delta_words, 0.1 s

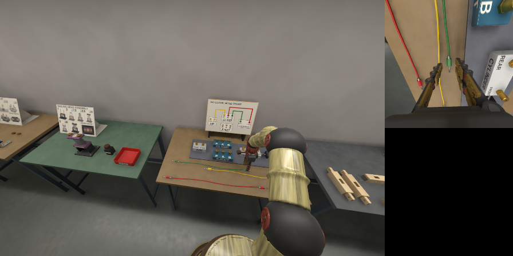R 427 892 547, 12 99 -2, 15 0 99, 37. Base. Camera 961, 0 67 74, 100 0 0

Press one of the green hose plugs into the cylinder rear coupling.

R left 3 down 21 tipaway 0 close 5 B500500500
